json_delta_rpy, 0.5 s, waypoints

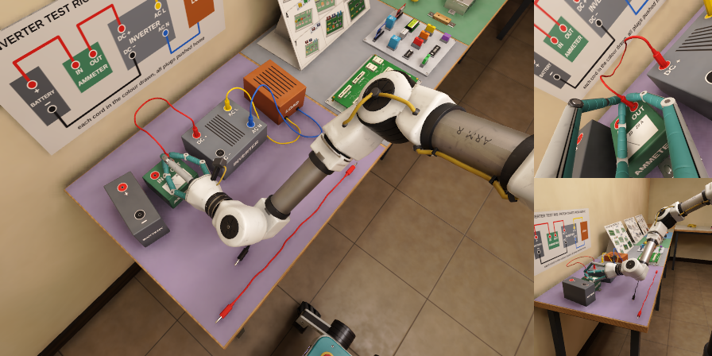R 724 -91 83, 96 -8 -27, -28 -21 -94, 8, tips 0 -11 199, 15 5 199, -5 1 198. Base. Camera 267 91 819, 28 -37 -88, -76 -65 3

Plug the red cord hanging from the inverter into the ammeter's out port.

{"arm": {"position": {"x": 4.0, "y": -4.9, "z": 9.3}, "rotation": {"roll": 3.6, "pitch": 33.2, "yaw": 0.4}, "grip": 0.10, "thumb": {"thumb_x": 0.0, "thumb_y": -5.4, "thumb_z": 0.3}, "index": {"index_x": 4.1, "index_y": 3.6, "index_z": 0.3}, "middle": {"middle_x": -7.4, "middle_y": 5.1, "middle_z": 0.4}}, "base": {"forward": 0.1, "left": -0.1, "turn_left": 0.0}}
